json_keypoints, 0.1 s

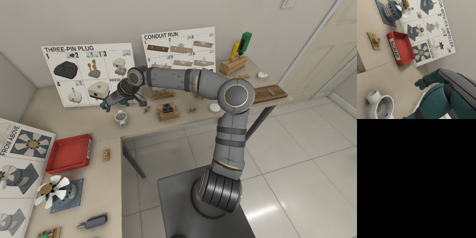R 476 289 124, 37 15 -92, -14 98 10, 75, tips 13 -5 104, 17 81 106, 3 84 105. Base. Head -16 53. Camera 11 139 577, 58 -16 -80, -27 -96 0
{"arm": {"points": [430.9, 271.4, 234.0, 482.4, 242.2, 119.3, 469.0, 335.7, 128.7], "thumb": [12.6, -4.9, 104.4], "index": [17.3, 81.5, 106.5], "middle": [3.4, 83.8, 105.2]}, "base": [0.0, 0.0, 0.000], "head": [-0.272, 0.923]}

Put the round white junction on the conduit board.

{"arm": {"points": [438.6, 276.5, 227.1, 490.6, 247.3, 112.6, 477.4, 341.0, 122.2], "thumb": [12.6, -4.9, 104.6], "index": [17.5, 85.3, 105.2], "middle": [3.4, 83.9, 105.2]}, "base": [-0.1, 0.2, 0.000], "head": [-0.274, 0.923]}
